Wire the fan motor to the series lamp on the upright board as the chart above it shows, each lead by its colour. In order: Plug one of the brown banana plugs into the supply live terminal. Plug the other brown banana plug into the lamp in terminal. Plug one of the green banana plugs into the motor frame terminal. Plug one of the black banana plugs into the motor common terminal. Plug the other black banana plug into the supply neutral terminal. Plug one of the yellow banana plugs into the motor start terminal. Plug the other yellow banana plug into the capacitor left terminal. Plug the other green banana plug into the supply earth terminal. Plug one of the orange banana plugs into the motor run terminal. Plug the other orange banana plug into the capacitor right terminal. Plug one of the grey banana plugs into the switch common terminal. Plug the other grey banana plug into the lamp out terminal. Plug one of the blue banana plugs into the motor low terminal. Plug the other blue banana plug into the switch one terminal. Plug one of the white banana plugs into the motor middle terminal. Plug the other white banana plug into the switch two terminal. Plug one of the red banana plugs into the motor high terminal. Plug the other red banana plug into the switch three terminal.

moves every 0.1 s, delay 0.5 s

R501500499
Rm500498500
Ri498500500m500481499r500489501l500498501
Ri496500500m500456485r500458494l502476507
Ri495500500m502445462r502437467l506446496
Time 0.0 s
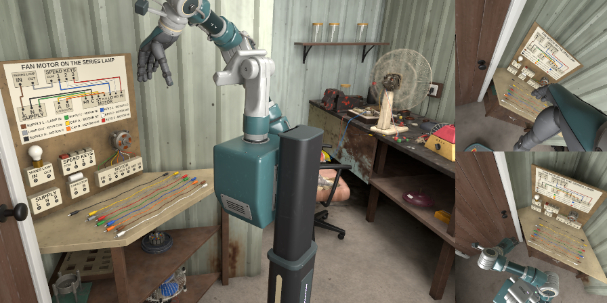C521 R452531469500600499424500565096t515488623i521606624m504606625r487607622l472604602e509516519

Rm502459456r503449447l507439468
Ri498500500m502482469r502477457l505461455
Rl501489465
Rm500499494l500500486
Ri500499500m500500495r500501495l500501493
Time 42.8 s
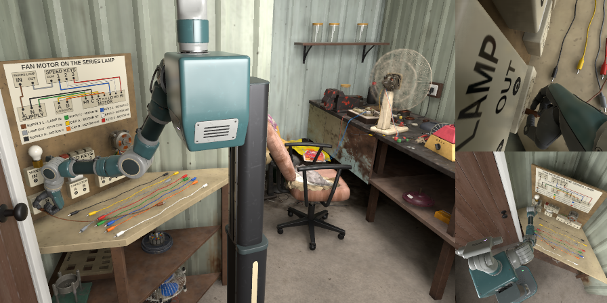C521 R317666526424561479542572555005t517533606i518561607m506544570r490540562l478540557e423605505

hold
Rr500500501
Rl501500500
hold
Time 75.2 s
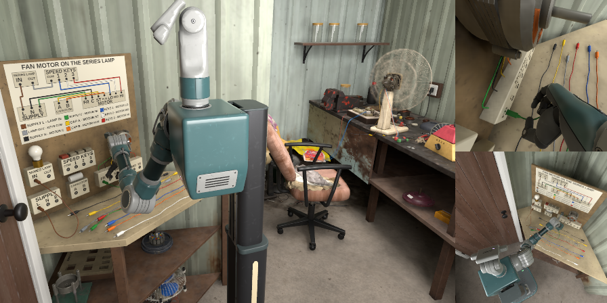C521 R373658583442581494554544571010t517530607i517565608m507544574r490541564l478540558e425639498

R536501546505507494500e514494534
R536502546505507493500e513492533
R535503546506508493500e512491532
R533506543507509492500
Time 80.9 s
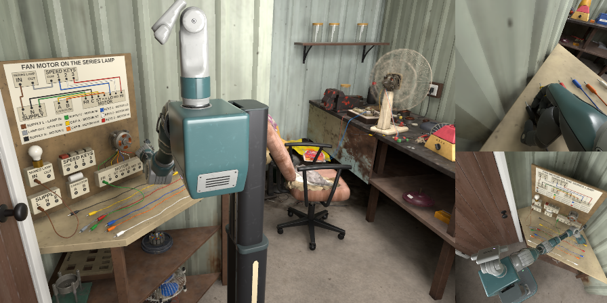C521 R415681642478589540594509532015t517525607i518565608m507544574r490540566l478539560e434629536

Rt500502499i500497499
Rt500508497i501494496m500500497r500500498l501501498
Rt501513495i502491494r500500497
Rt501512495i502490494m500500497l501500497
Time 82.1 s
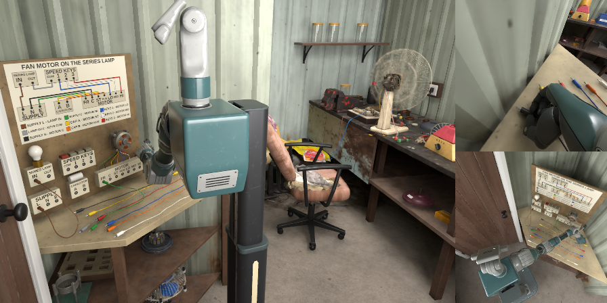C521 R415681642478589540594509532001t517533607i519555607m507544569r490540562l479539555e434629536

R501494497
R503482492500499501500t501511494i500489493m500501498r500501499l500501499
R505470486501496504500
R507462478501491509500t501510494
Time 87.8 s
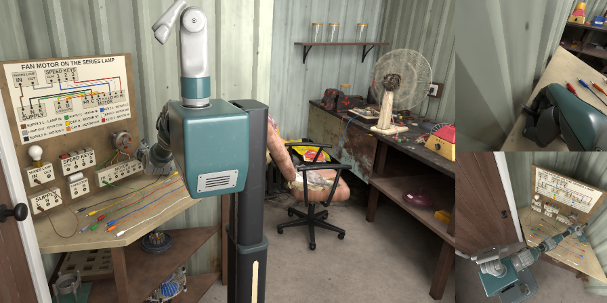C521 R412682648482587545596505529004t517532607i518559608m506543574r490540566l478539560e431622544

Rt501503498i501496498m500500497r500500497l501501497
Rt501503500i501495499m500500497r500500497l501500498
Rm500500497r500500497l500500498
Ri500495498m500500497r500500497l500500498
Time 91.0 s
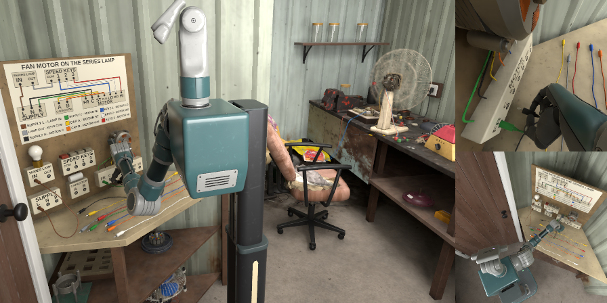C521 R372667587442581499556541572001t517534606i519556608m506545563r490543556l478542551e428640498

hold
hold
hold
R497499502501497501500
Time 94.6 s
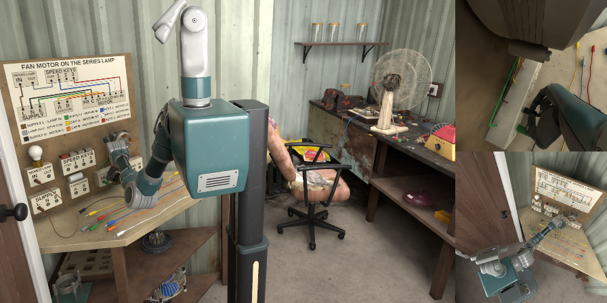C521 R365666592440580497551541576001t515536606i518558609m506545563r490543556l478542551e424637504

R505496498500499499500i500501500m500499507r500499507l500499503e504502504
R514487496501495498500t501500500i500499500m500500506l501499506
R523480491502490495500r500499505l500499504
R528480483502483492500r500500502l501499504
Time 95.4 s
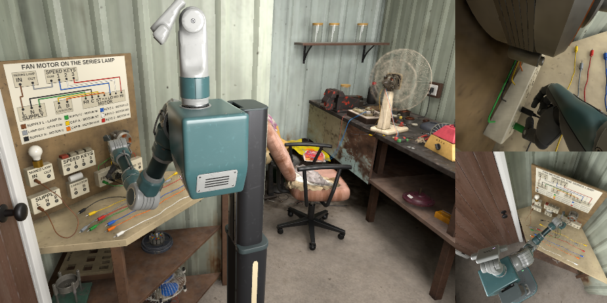C521 R368663591442581494547539579010t517530606i517565608m506543573r490541564l479540557e426638504

R468499449508476498500t500499499e511505485
R464501450508478500500e509504487
R466506455509481502500e517505496
R474513464511485506500e531507506
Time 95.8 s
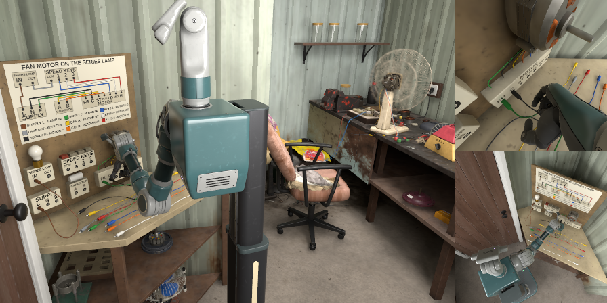C521 R375657578457589483523528593019t517523607i517570608m506544574r490540566l479539559e435643503

R484520476510489509500e539507511
R494523488507495509500e535504512
R499520497504499507500e525502511
R501510500e513501507
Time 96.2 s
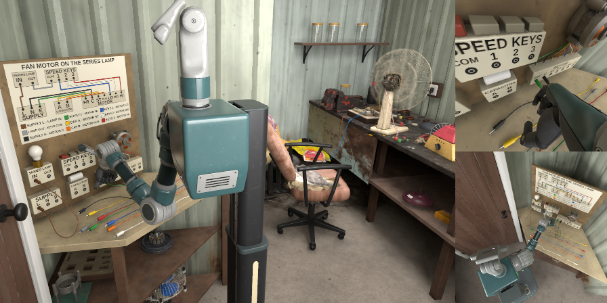C521 R361658556465592481490516598022t517521606i517572608m506544574r490540566l478539559e441645496

hold
R501499500500500501500
hold
hold
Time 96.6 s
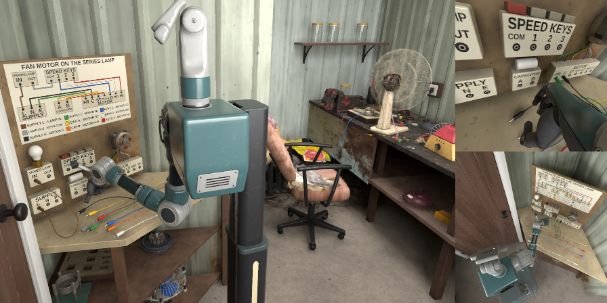C521 R354666548458590489476501597022t517521606i517572608m506544574r490540566l478539559e455648499

hold
hold
R501499500
R501499501
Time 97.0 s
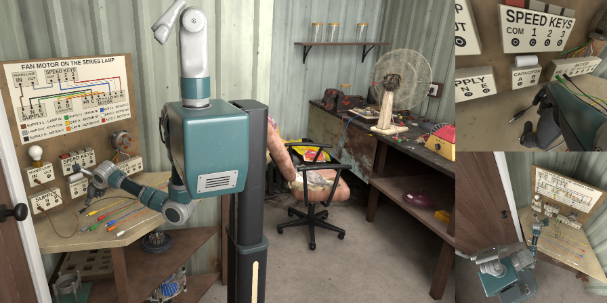C521 R354668548456589489476500597022t517521606i517572608m506544574r490540566l478539559e458648500

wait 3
R498503500500496500500e504498515
R494508500500491500500e508496530
R490514502500487501500e509493538
R488518502500484501500e506492535
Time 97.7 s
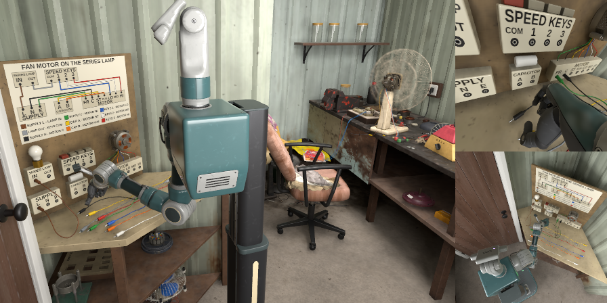C521 R354668548456589489476500597022t517521606i517572608m506544574r490540566l478539559e458648501

R489521501500485501500e502492527
R491521500499487501500e500493520
R495517500499492500500
R498511500500496500500
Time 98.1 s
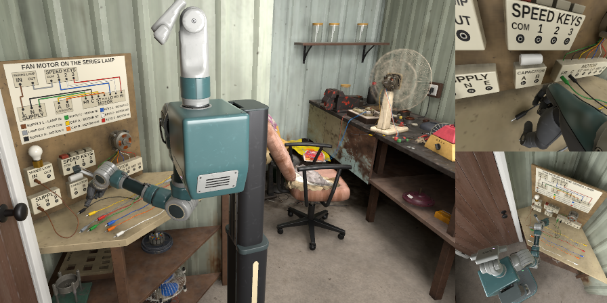C521 R352671548457589486468500595022t517521606i517572608m506544574r490540566l478539559e460647507

R500505499
hold
Rt498500500
Rt499505500i501495500
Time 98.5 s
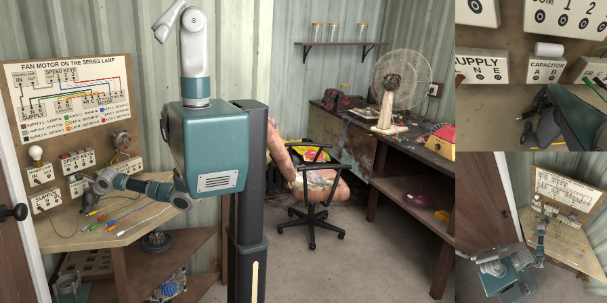C521 R348680549460589476449500586022t517521606i517572608m506544574r490540566l478539559e461644518

hold
Ri501495500
Rt499502500i500495500
Ri500495500
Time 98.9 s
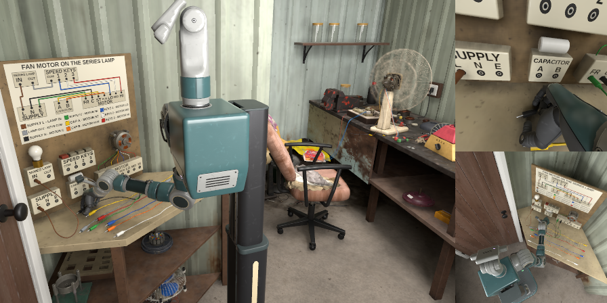C521 R347682549461589475448501585022t518521606i517572608m506544574r490540566l478539559e461643520

Rt499502500i500495500
Rt500503500i501495500
Rt500504500i501495500
Rt500504500i501495500
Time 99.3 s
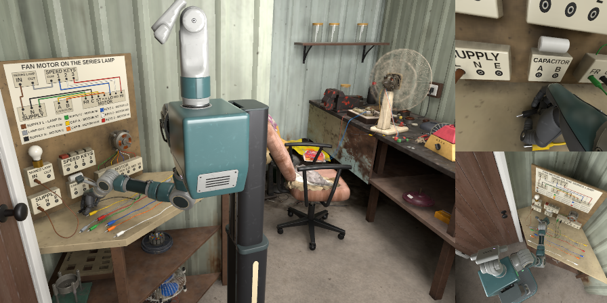C521 R347682549461589475448501585015t518526606i518567608m506544574r490540566l478539559e461643520

Rt500504500i501495500
Rt500502499i500498499
Rt500507497i501493496m500500498r500500497l500500498
Rt501512495i502489494m500500497l501500497
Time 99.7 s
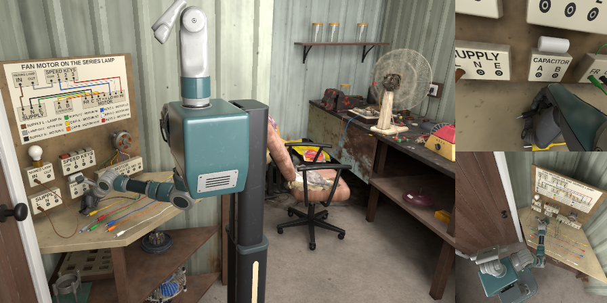C521 R347682549461589476448500585009t518528606i518561608m506544574r490540566l478539559e461643520

Rt500508497i501492496m500500497r500500497
Rt500505498i500495498m500500497r500500497l501501497
Rm500500497
Rt500505498m500500497r500500497l500500498
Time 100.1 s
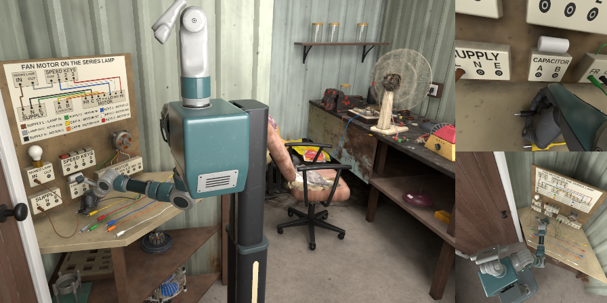C521 R347682549461589476448500585005t518531606i519557608m506544574r490540566l478539559e461643520

Ri501494498m500500497r500500497l500500498
Rm500500497l500500498
Rt500506497i501493497m500500497r500501497l500501498
R501493499500501501500t500507496i501492496m500500497l500501498
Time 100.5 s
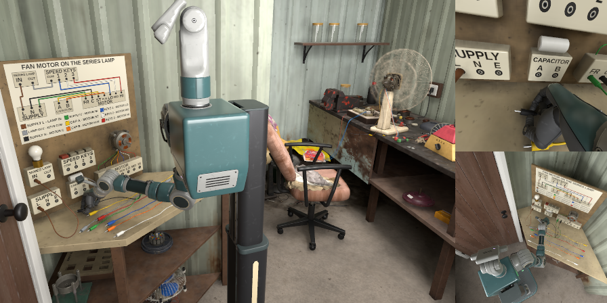C521 R347682549461589476448500585002t518533606i519556607m506544570r490540562l479540556e461644520

R503479498499503501500t500508496i502491496m500501498
R509467494495508503500t500504498i501494498m500501498r499501498l500501499
R517461488491515506500e509507480
R521465483488520508500i501494497r499501499e513506480
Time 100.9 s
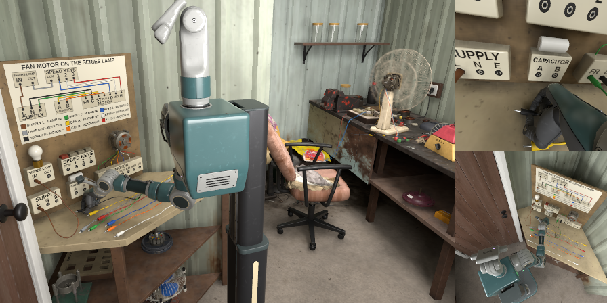C521 R347682549461589476448500585002t518534607i519556608m507544566r491540559l479540553e461644520

R520474480486522508500t500506497i501493496r500501499e514504484
R516484477485523507500i502492495e510503486
R512490474484523505500t500508496i502491495e505503486
R507494470483521504500i502491494e499503486
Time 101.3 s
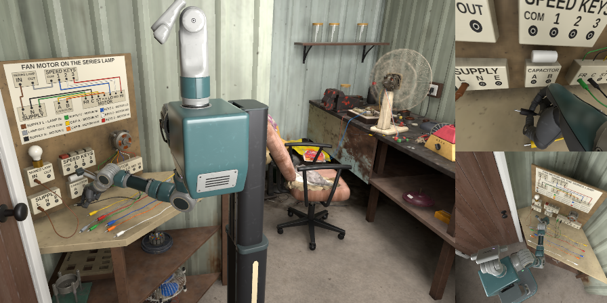C521 R350670546454585475458504591002t518533607i519556609m507545563r490542556l478542551e463645515

R503497468483521504500t500509495i501490494e494502486
R500500467482521503500t500508496i500492495e491502487
R497501466481520502500t500505497i501494497e487502488
R493503468481519501500t500504498i501495498e482501490
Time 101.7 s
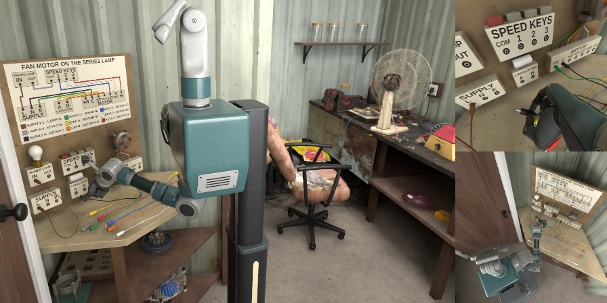C521 R357661537437574476490523597002t518534607i519556608m507545563r490543556l478542551e468647507

R487505472481519501500e476500493
R476507485482517498500m500500501e465497506
R463510504484513494500r500500501e451491523
R456510520488507493500t500505497i501494496e445486525
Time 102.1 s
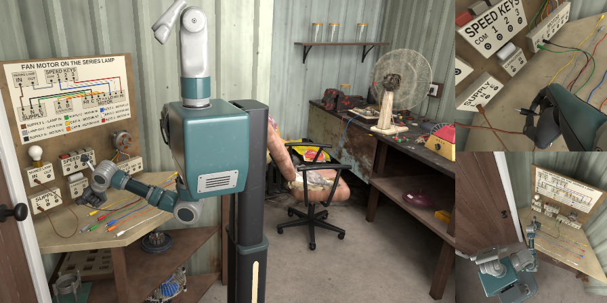C521 R357660525428566479514544588002t518534607i519556608m507545563r490543556l478542551e467648503

R457508528492503493500t500506497i501493496r500501500e449484519
R465504525496500495500t500508496i502491495m500500499
R475501519498500498500t500509495i502490495
R486500512499500499500t500510495
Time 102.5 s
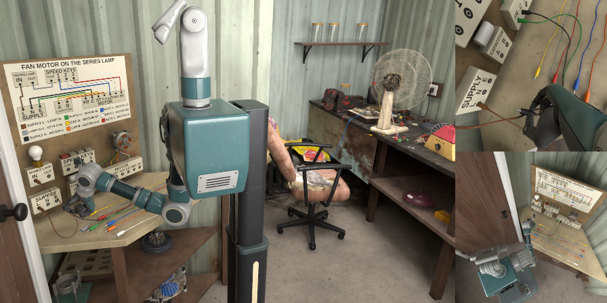C521 R349663516424562482537565567002t518534607i519556609m507545563r490543556l478542551e456648500

R495499505t500509495
Rt500506497i501493497
Rt500505498i501494498
Ri501494497m500500501
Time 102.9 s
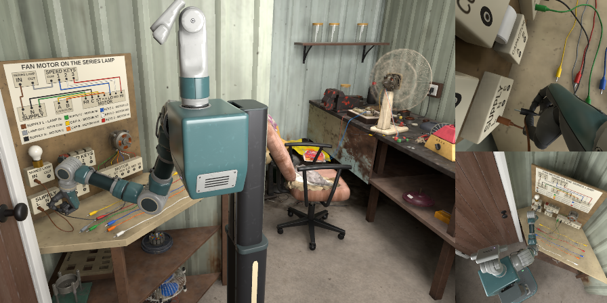C521 R331667526429566478546568558002t518534607i519556608m507545563r490543556l478542551e435641508

hold
hold
R501500499
hold
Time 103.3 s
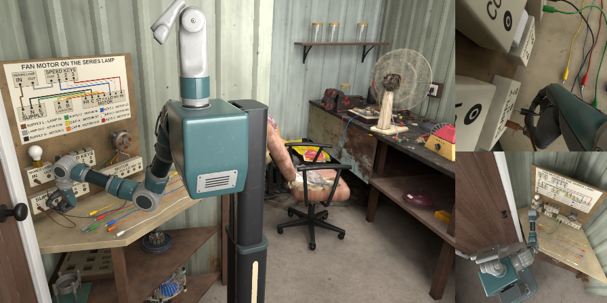C521 R328667529429567478546568557002t518534607i519556609m507545562r490543556l478542551e430639510

hold
hold
R501498500499502499500
R500498501498504497500
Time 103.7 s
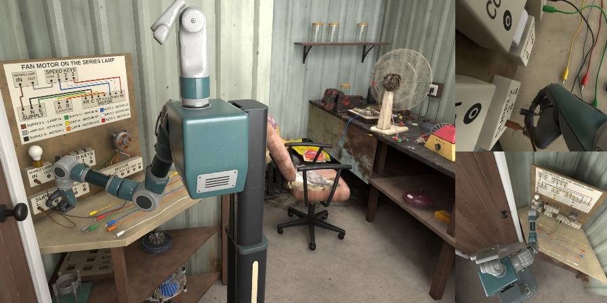C521 R328667529429567478546568557002t518533607i519556609m507545563r490543556l478542551e430639510

R499498501497505496500
R498498502497505496500
R498498503
R498498503
R498499502
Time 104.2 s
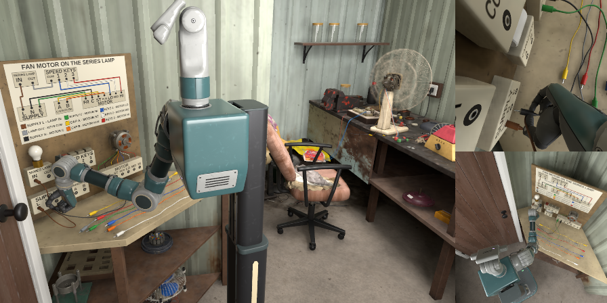C521 R328667529429567479548568556002t518533607i519556609m507545563r490543556l478542551e430639509

R498499502
Rt500506497i501493496r500499500
hold
Rt501507497i501492496
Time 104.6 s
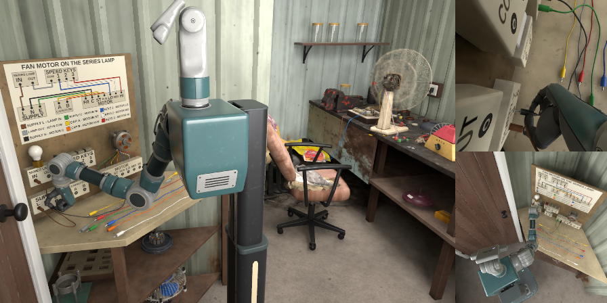C521 R327667530431570480554567551002t518533607i519556609m507545563r490543556l478542551e425637509

Rt502508496r499501500
Rt502509496i502490495m500500499
R499499501t502510495i502489494
R498499502
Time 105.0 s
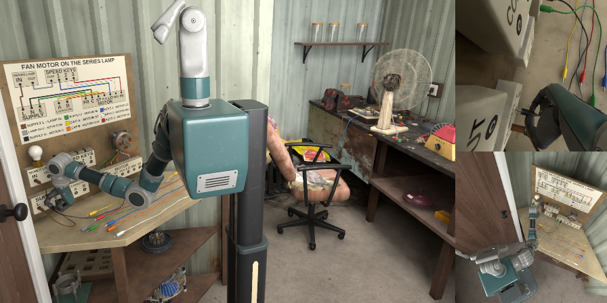C521 R326667530431570480554567551002t517534607i518556609m507545563r490543556l478542551e424637509

Rr500500499
hold
hold
R500497500
R502497499
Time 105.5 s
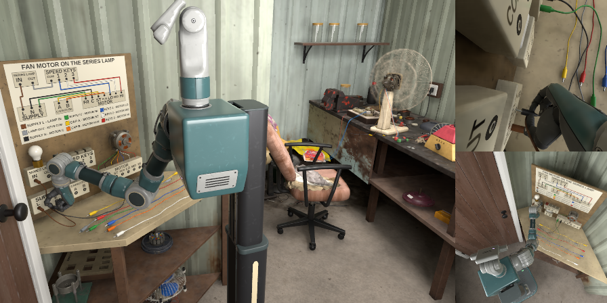C521 R326667530431570480554567551001t516534607i519555609m507545563r490543556l478542551e424636509

R503498499
R503499499500501500500
Rt502509496i502491495
R502499498500500500500t501506497i501493496
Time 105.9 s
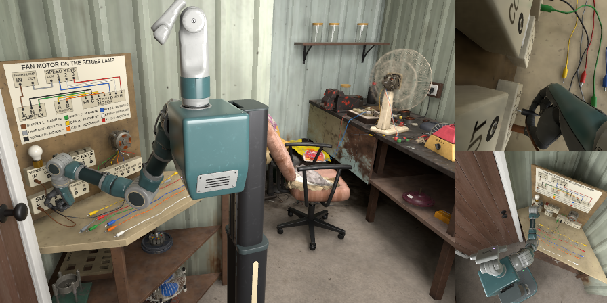C521 R326667531432570480554567551001t516534606i519555609m507545562r490543556l478542551e424636509

Rt501505498i501494497
Rm500500501
Rr500500501
hold
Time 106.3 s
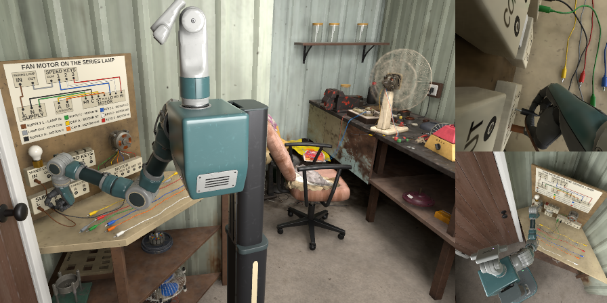C521 R327667530431570481554567550001t517534607i519555609m507545562r490543556l478542551e425637509

R503498499502498503500
R504496499504497506500
R502497500503498505500
R499499502
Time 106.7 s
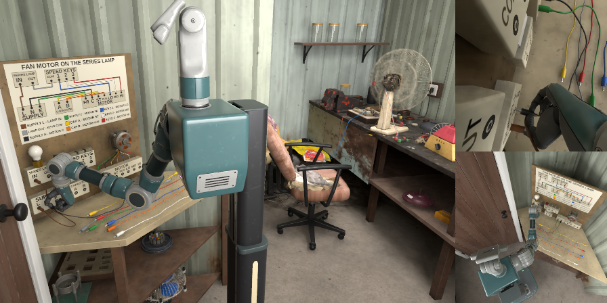C521 R327667530431570481554567550002t517533607i519555609m507545563r490543556l478542551e425637509

R498499502
R498499501
hold
Rt501507496i501493496
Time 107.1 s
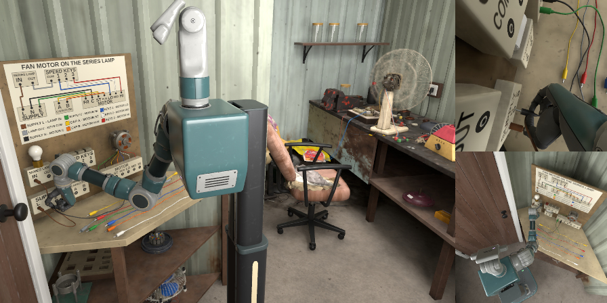C521 R327666530428567481549568554002t517533607i519555609m507545563r490543557l478542551e428638509

Ri501492496r500500499
Rt501508496i501491495
R500498501t501510495i502490494m500500499
R499498501t502511495i502489494
